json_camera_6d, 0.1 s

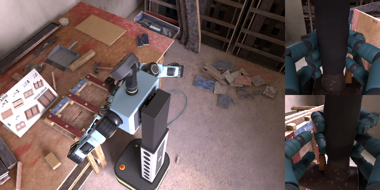R -162 -35 1695, -51 79 -34, -11 -45 -89, 58, tips 18 -37 131, 19 38 131, -19 38 131, -19 -37 131. L -151 -30 1678, 50 -71 50, 2 58 81, 33, tips 19 25 130, 19 -24 130, -19 -22 130, -19 24 130. Base. Camera 2382, -1 -59 -81
{"right": {"position": [-0.162, -0.035, 1.695], "rotation": [0.856, 0.412, -0.313, -0.110, -0.446, -0.888], "gripper": 0.058, "thumb": [0.018, -0.037, 0.131], "index": [0.019, 0.038, 0.131], "middle": [-0.019, 0.038, 0.131], "ring": [-0.019, -0.037, 0.131]}, "left": {"position": [-0.151, -0.030, 1.678], "rotation": [0.864, 0.401, -0.305, 0.017, 0.583, 0.812], "gripper": 0.033, "thumb": [0.019, 0.025, 0.130], "index": [0.019, -0.024, 0.130], "middle": [-0.019, -0.022, 0.130], "ring": [-0.019, 0.024, 0.130]}, "base": [0.000, 0.000, 0.000]}

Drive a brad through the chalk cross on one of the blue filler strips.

{"right": {"position": [-0.171, -0.015, 1.691], "rotation": [0.854, 0.416, -0.314, -0.109, -0.446, -0.888], "gripper": 0.058, "thumb": [0.018, -0.037, 0.131], "index": [0.019, 0.037, 0.130], "middle": [-0.019, 0.038, 0.131], "ring": [-0.019, -0.037, 0.131]}, "left": {"position": [-0.160, -0.009, 1.673], "rotation": [0.864, 0.409, -0.295, 0.005, 0.577, 0.817], "gripper": 0.018, "thumb": [0.019, -0.008, 0.115], "index": [0.020, 0.021, 0.102], "middle": [-0.019, 0.024, 0.095], "ring": [-0.019, -0.025, 0.097]}, "base": [0.000, 0.000, 0.000]}
